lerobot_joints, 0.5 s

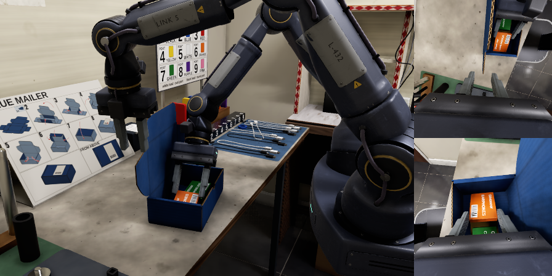R joints -26 54 -12 95 43 34 -107, 481 66 58, 1 55 -83, 100 -1 0, 60. L joints -24 41 -34 69 10 75 -96, 560 188 219, -2 -14 -99, -100 1 2, 36. Torso joints 471. Base. Camera 233 802 469, 25 -91 -33, -96 -27 1
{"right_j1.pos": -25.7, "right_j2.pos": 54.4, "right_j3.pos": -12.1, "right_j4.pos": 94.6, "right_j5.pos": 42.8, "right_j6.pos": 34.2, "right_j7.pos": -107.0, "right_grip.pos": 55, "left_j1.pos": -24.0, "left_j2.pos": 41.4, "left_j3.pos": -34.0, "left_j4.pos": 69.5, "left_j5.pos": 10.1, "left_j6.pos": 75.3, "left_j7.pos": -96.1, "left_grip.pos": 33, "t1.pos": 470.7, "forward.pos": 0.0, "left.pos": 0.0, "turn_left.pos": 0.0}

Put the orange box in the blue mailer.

{"right_j1.pos": -23.0, "right_j2.pos": 56.4, "right_j3.pos": -10.9, "right_j4.pos": 94.8, "right_j5.pos": 42.9, "right_j6.pos": 32.2, "right_j7.pos": -109.7, "right_grip.pos": 66, "left_j1.pos": -24.1, "left_j2.pos": 41.4, "left_j3.pos": -34.1, "left_j4.pos": 69.5, "left_j5.pos": 10.1, "left_j6.pos": 75.2, "left_j7.pos": -95.9, "left_grip.pos": 33, "t1.pos": 470.5, "forward.pos": 0.0, "left.pos": -0.1, "turn_left.pos": 0.0}
